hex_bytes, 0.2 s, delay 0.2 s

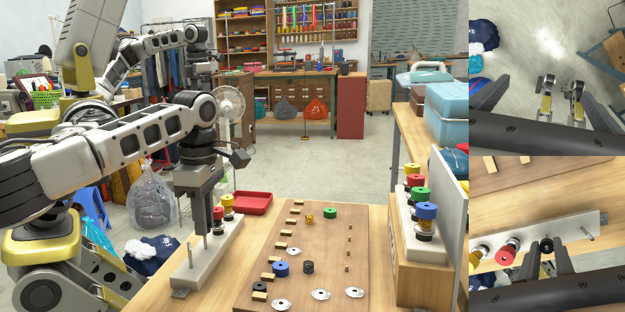R -71 305 632, 0 100 0, -32 0 -95, 21. L -119 165 1263, 0 100 0, 38 0 -92, 110. Base. Camera 377, -2 27 96, 100 6 0

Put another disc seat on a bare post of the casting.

7FC7FF807800800800FFF800800800800800800000800800800
